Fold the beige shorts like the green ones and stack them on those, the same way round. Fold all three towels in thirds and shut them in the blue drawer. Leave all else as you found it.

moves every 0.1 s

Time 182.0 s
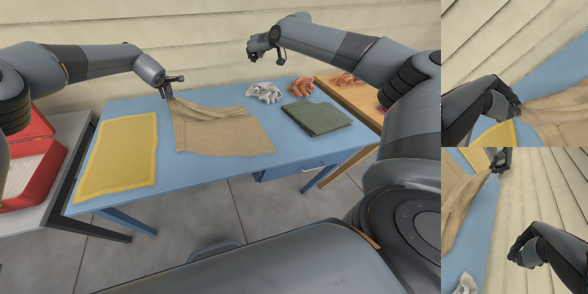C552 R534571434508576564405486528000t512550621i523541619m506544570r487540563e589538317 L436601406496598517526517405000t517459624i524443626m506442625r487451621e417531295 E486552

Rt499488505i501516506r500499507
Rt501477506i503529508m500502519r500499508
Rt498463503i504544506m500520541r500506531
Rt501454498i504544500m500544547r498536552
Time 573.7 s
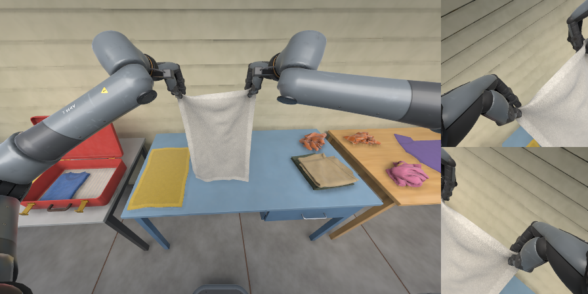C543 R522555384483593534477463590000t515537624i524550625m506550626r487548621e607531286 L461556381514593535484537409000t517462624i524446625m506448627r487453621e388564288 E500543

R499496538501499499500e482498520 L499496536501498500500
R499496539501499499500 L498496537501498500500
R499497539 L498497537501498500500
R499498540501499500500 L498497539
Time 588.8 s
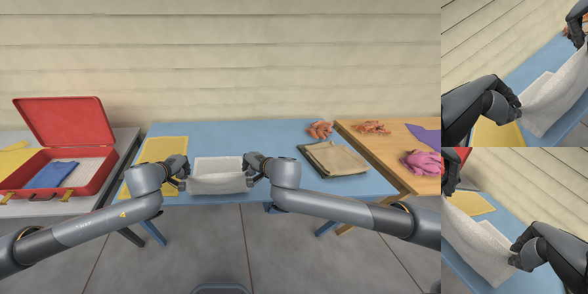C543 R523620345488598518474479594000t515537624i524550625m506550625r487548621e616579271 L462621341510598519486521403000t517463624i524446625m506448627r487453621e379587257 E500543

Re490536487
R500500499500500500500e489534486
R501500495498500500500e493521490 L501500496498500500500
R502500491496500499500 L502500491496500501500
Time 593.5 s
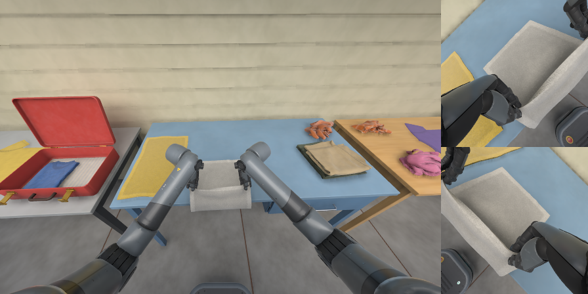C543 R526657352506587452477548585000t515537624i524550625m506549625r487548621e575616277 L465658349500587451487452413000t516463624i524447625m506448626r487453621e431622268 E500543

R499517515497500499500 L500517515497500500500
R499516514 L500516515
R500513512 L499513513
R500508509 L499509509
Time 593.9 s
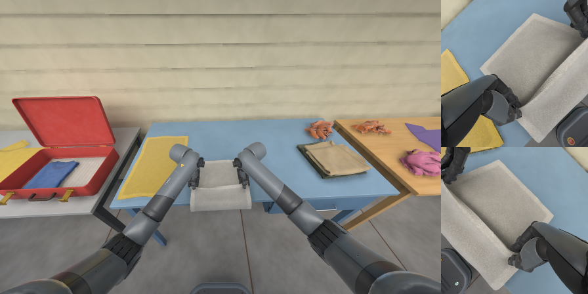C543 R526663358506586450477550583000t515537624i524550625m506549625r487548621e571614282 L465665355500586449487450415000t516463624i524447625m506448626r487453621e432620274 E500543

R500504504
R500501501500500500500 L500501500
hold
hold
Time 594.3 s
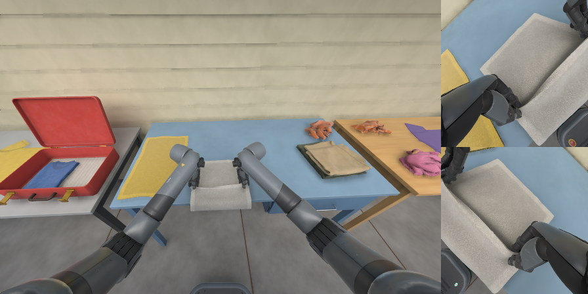C543 R526664359506586450477550583000t515537624i524550625m506549625r487548621e570614283 L465665355500587450487450414000t516463624i524447625m506448626r487453621e433620275 E500543

L500500502
L499500504
L499499505
L499499506
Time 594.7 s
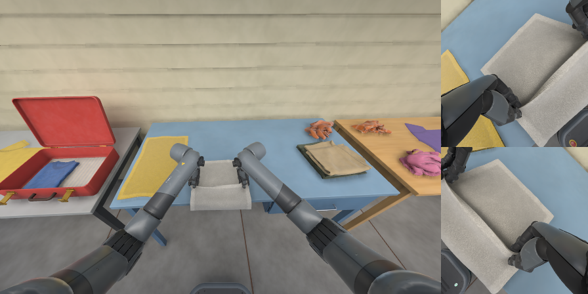C543 R526664359506586450477550583000t515537624i524550625m506549625r487548621e570614283 L464665357500586450487450414000t516463624i524447625m506448626r487453621e433619276 E500543

L499500505
R500500501 L499500504
hold
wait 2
R500499500t505527488i499485493m500493495r500502500 L499500500t504473488i499515493m500509494r500498500
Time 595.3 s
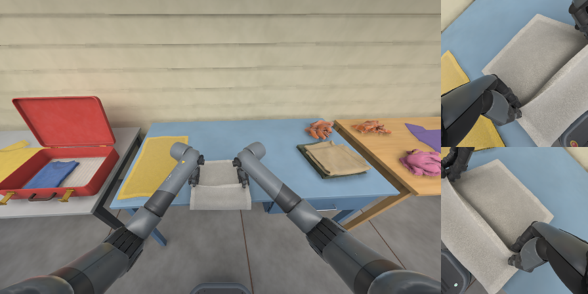C543 R526664359506586450477550583000t515537624i524550625m506549625r487548621e570614283 L464665358500587450487450414000t516463624i524447625m506448626r487453621e433618277 E500543

R500499501t503510496i500500499m500505499r499507500 L499500501t502490495i500501498m500497498r499493500
R500499502t502490499i502517500m500516500r498519502 L499499502t500510499i501486500m500487499r498475502
Rt502482500i502521500m500518500r498521501 L500499502t500517500i502482500m500485499r498481501
R500500502t502479500i502521499m500516499r499514499 L500499502t500519501i502483500m500487499r499488500
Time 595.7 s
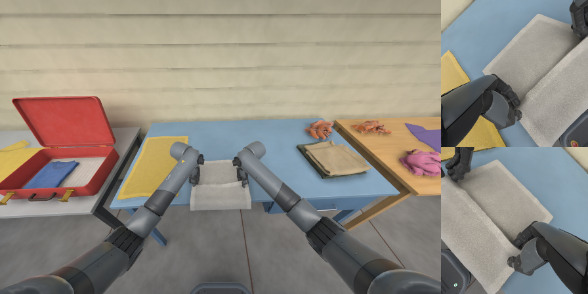C543 R526664359506586450477550583015t516531623i525563625m506563625r486564623e570613283 L464665359500586450487450414016t517469623i525437625m506438625r486434622e433618278 E500543

R500499502t501488500i501511499m500511499r499507498 L501499502t500511501i501489500m500489500r499493499
Rt500496500i500503500m500506500r500505499 Lt500503500i500496500
R500500501 L500499501
Rt500501500 Lm500499500
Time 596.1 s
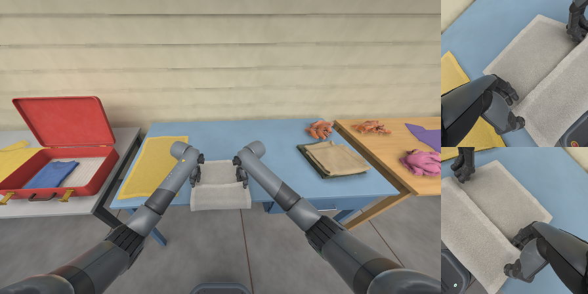C543 R526664360506586450477550583037t517519623i526573625m506573624r485572621e570613284 L464665360500586450487450414037t517480624i526427625m506427625r485427621e433617278 E500543

Rt500501500
L500500500
hold
R500499501 L500500501
R500499506502500500500 L500500504501500500500
R500500513504500501500 L501499508504500500500
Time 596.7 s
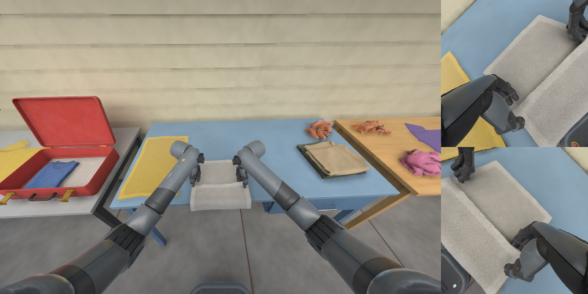C543 R526663361506587451477549584036t517520623i526573625m506573625r485573621e570613285 L464665361500587450487451414036t517480623i526427625m506427625r485427621e433617279 E500543

R501500521506500502500 L501499515507500499500
R502499527508500502500 L500499520508500499500
R502497529510500502500 L499497524510500499500
R501495529512500502500 L499495526511500499500
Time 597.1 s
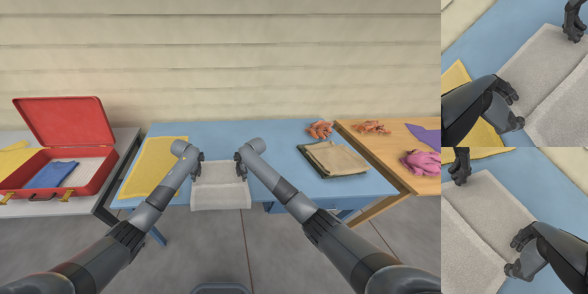C543 R526663372503592460475539589036t517520623i526573625m506573625r485573621e568610288 L464665369501592461486461409036t517480623i526427625m506427625r485427621e433616281 E500543

R501494528512500501500 L499493527512500499500
R501493527512499501500 L499492527512500500500
R501494527512499501500 L499493528511500500500
R501496528511500501500 L499496529511501500500
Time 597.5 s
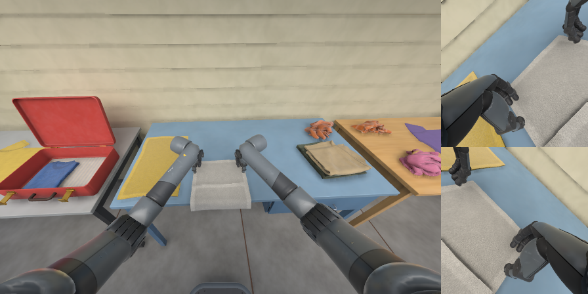C543 R526660385502597477474523594036t517520623i526573625m506573625r485573621e567608291 L463662382501597476486477404036t517480623i526427625m506427625r485427621e434613284 E500543

R500498529510500501500 L499497529511501500500
R500500529510500501500 L499499529510500500500
R499501529510500501500 L499501529510500500500
R500502528510500500500 L500502528510500500500
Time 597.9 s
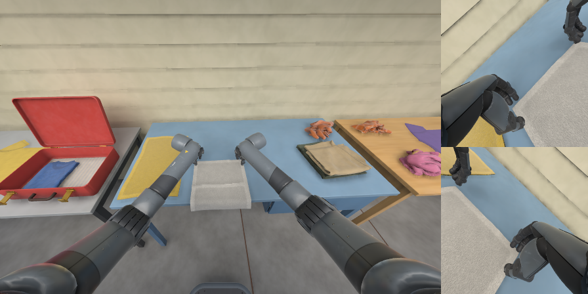C543 R526660399500600491474509596036t517520623i526573625m506573625r485573621e563604295 L463662395501600491485491401036t517480623i526427625m506427625r485427621e436609289 E500543

R500502522508500500500 L500502523508500500500
R500502516505500501500 L500502516505500500500e501491509
R500501508503500500500 L499501508503500500500e497494505
hold
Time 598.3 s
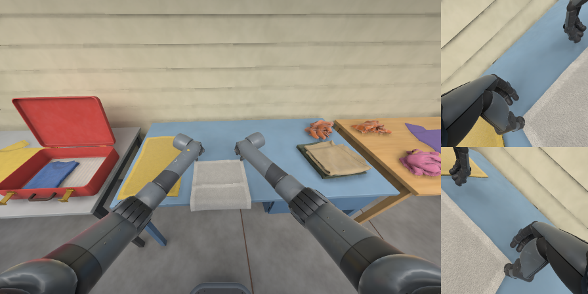C543 R526661406500600499473501596036t517520623i526573625m506573625r485573621e559601298 L462663403500600499485499401036t517480623i526427625m506427625r485427621e437606293 E500543

R499499500501500500500
R500499500
hold
hold
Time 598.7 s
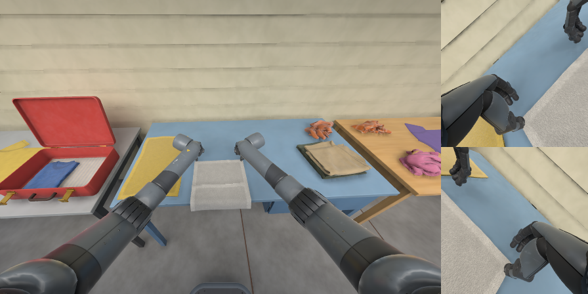C543 R526661406500600500473500596036t517520623i526573625m506573625r485573621e559601298 L462663403500600500485500401036t517480623i526427625m506427625r485427621e437606293 E500543

R500501500
hold
hold
hold
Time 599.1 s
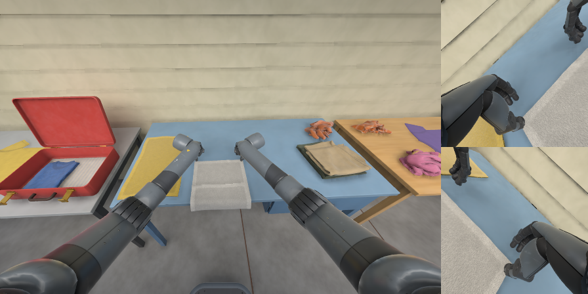C543 R526661406500600500473500596036t517520623i526573625m506573625r485573621e559601298 L462663403501600500485500401036t517480623i526427625m506427625r485427621e437606293 E500543

R499503501499500500500 L500503500499500501500
R499506502498500500500 L500506499
R498509504498500499500 L500509498498500500500
R498511505497500499500 L500512498497500500500
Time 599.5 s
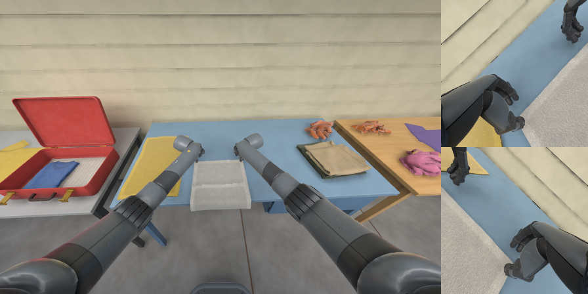C543 R525664408501600497473503596036t517520623i526573625m506573625r485573621e556599300 L462666402500600497485497401036t517480623i526427625m506427625r485427621e437606294 E500543

R497509505 L500510499497500500500
R499506503498500499500 L500507499
R500503501 L500503499499500501500
hold
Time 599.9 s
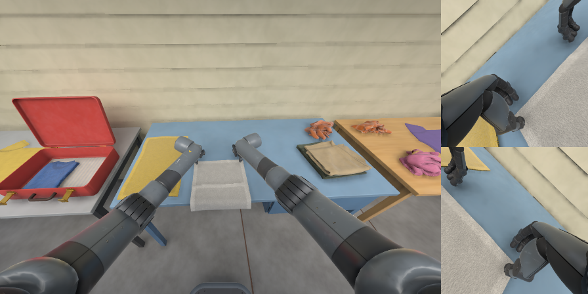C543 R525667409502600494473506596036t517520623i526573625m506573625r485573621e549594304 L462668402499600495485494401036t517480623i526427625m506427625r485427621e439604295 E500543

L500499499500500500500
hold
L500500500
R499501500
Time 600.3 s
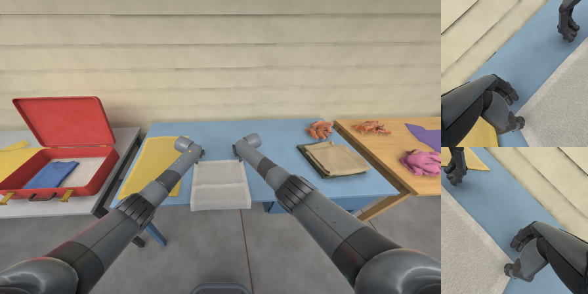C543 R525667409502600495473506596036t517520623i526573625m506573625r485573621e549594304 L462668402499600495485495401036t517480623i526427625m506427625r485427621e439604295 E500543

R500503500 L500502500
R500505500 L500505500
R500506499 L500507500
R500506499 L500506499
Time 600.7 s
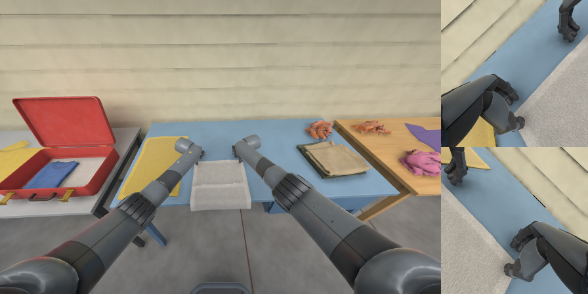C543 R525669409502600495473506596036t517520623i526573625m506573625r485573621e547593304 L462671402499600494485494401036t517480623i526427625m506427625r485427621e440604295 E500543

R500505500 L500504499
R500504499 L500504500
L500504501
R501504499i500502500 L500503501
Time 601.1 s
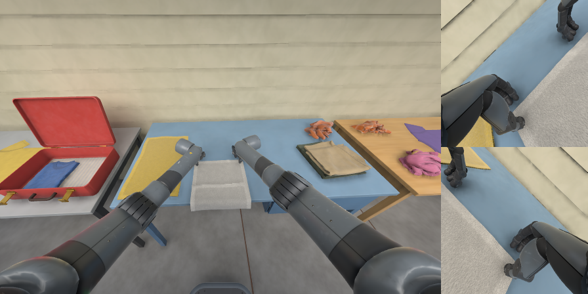C543 R524669409501600495473505596036t517520623i526572625m506573625r485573621e545591305 L462672402499600495485495401036t516480623i526427625m506427625r485427621e440604296 E500543

L500503500
L500504500
hold
Rt500501501m500499500
R501505499 Lt501499500
Ri500502501
Li500501500
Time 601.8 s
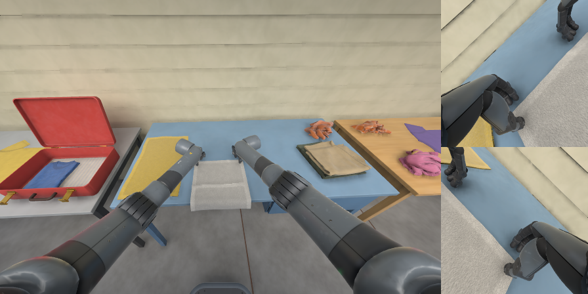C543 R525669410502600495473505596035t517521624i526572625m506573624r485573621e545591306 L462672402499600495485495401036t516480623i526427625m506427625r485427621e441604296 E500543

Ri500503501
hold
Rt500500499
Rt500505499i500498500m500497500r500497500 Lt501497501i500504500m500503500r500504500
R501505498t500507499i500495500m500495500r500495500 L499504500t501495500i499506500m500505500r501506499
Rt500505500m500495500 L499504499m500505500
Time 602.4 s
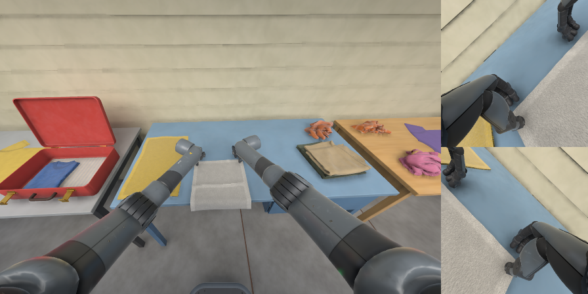C543 R524669409501600495473505596029t517524623i526571625m506569625r485570621e546592306 L462672402499600495485495401031t516479624i526431625m506430625r485431621e441604296 E500543

R502504497t500504500i499494500m500495500r500495500 L499504498t500494500i499506500m500505500r501506500
R502504497t500504500i499494500m500495500r500495500 L499504497t500494500i499506500m500505500
R502504497t500504500i499494500m500495500r500495500 L499504497i499506500m500505500r500505500
R502504497t500504500i499493500m500495500r500495500 L499504498t501494500i499506500m500505500r500506500
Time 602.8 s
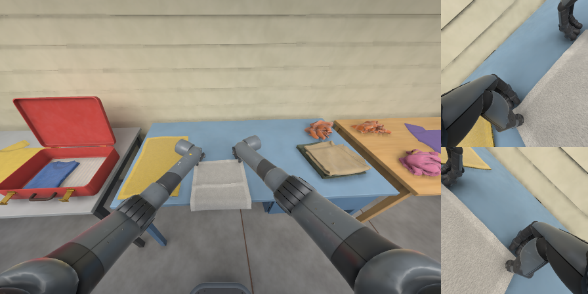C543 R525669408501600495473505596018t517529624i525564625m506563625r486564621e548594304 L462672401499600495485495401020t516474624i525438625m506436625r486437621e439605295 E500543

R502504497t500504500i499493499m500495500r500495500 L499504498t501494500i499506500m500505500r500505500
R502504497t500504500i499493499m500495500r500495500 L499504498t501494500i499506500m500505500r500505500
Rt500504500i499493500m500495500r500495500 L499505498t500493500i499507500m500505500r500506500
R501505498t500504500m500495500r500495500 L499505498t500492499i499507499m500506499r500505500
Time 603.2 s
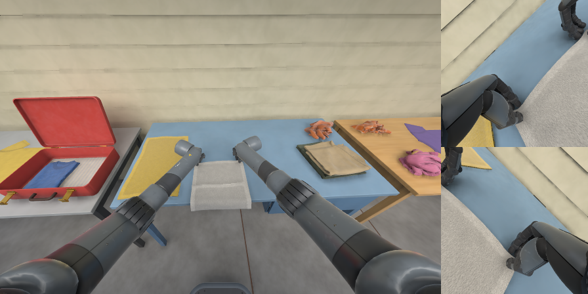C543 R525669407502600495473505596008t517533624i524557625m506557625r486558621e550596303 L462672400499600495485495401010t516470625i524444626m506442625r487444621e439606294 E500543

R501505498t500505500i499494500m500495500r500495500 L499504498t501494499i499508499m500506500r500506500
R502505497t500505500i499492499m500495500r500495500 L498505498t501498499i499508498m500505500r501506500
R502505497t500506500i499492499m500494500r500495500 L498504498m500505500r501506500
R502505498t500506500i499493498m500494500r500495500 L499504498m500505500
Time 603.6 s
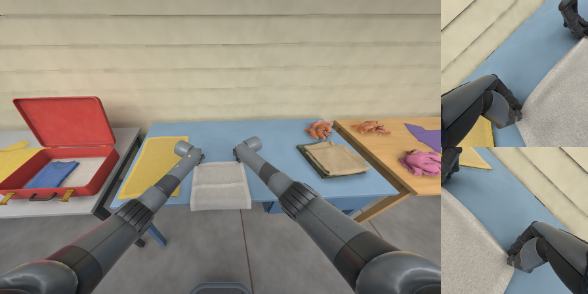C543 R525669406502600495473505596000t517537624i524551625m506551625r487552621e552598302 L462672399499600495485495401000t516467623i523453624m506449625r487451621e438607292 E500543

Rt500506500m500495500r500495500 L499504498t501494499i500503499m500501499
R502505499t501507498i500496499m500498499 L499504499t502483495i499507497m500503498
R502505499t502519493i499490496m500494497 L499505500t503474490i499512494m500506496
Rt503528487i499484493m500491495 Lt504473488i499514493m500507496r500501500
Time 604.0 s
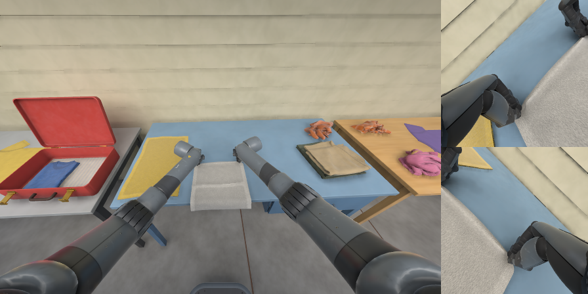C543 R525669406502600495473505596000t516540624i524548624m506547624r487548621e553598302 L462672399499600495485495401000t515461622i523454623m506451624r487452621e438608292 E500543

Rt504530486i499483492m500491495 Lm500507496
Lt505476489
hold
hold
R502502501501500501500 L499502501501500500500
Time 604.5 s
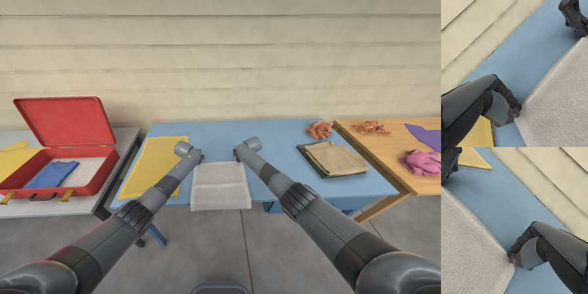C543 R525669406502600495473505596000t515541623i524548624m506547624r487548621e553599302 L462672399499600495485495401000t515460622i523453624m506453623r487453621e438608292 E500543

R502499502502500501500 L499500501502500500500
R501496503504501501500 L499496502503499499500
R500493504505501501500 L499493504505499499500t505477490
R500492504505500501500 L499491505505500499500
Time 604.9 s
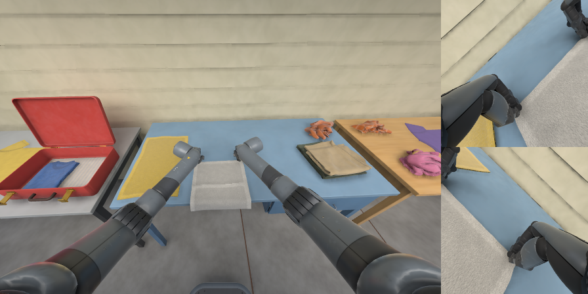C543 R525667407500600500474500597000t515542623i524548624m506547624r487548621e556601299 L462670399500600500486500401000t515459622i523453624m506452623r487453621e436609289 E500543

R500491505504500501500 L499492505504500499500m500506497
R500494505503500501500 L499494505503500500500
R500496505 L500496504502500500500
Rt502499500i500503500m500504500r500504500 Lt505477489i499512493m500505497r500496500
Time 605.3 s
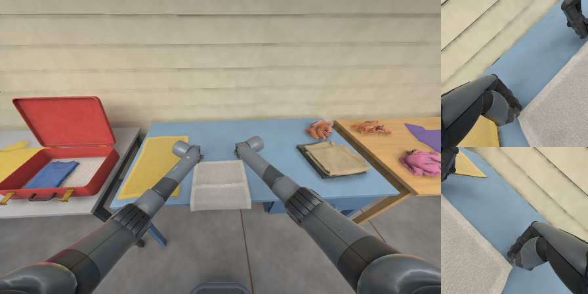C543 R525665409499600504474495596000t515542623i524548624m506547624r487548621e556601299 L461668401501600504486504401000t515459622i523453624m506452623r487453621e436609290 E500543

hold
Rt502508497i500497498m500501499
Rt503522491i499488495m500495497r500501500 Lt504484493i499509495m500504498
Rt503518493i499490496m500496498 Lt503489496i499506497m500502499r500499500
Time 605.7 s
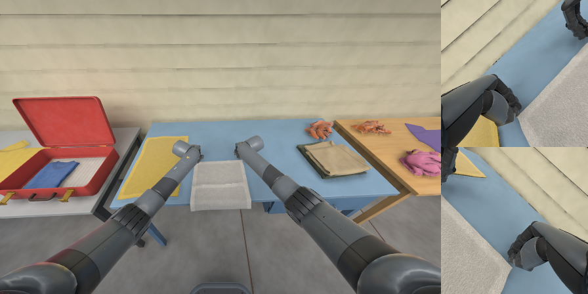C543 R525664409499600505474495596000t516543623i524551624m506550624r487552621e556601299 L461668402501600505486505401000t515458621i524451624m506451623r487449621e436609290 E500543

R500501499t502507497i500498499m500502500r500505500 L501500499t502497498i500499499m500495500r500494500
R500501497t501489500i501511501m500513501r499510500 L501500498t501511501i501490501m500489501r499487501
R500500496500501500500t500477501i502519501m500518501r498519500 L501500497500499500500t500521502i502481502m500476504r498483501
R499500496i502519500 L501500497t500521502i502479501m500482501r499489500
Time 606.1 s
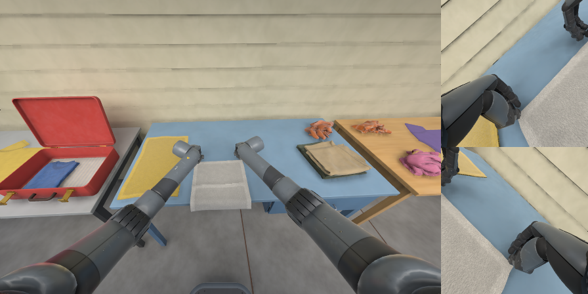C543 R525665408499600504474495597008t516536623i525560625m506561625r486561621e557602298 L462668401501600505486505401009t516466622i525441625m506440625r486437622e436610289 E500543

R499500496t500485501m500512500r499511500 L501500497m500487500r499492499
R499501496500501500500 L501500497500499500500m500496499r499495499
R500501497 L501500497i500498500
R499501497t501500500m500501500 L501500497t501500500
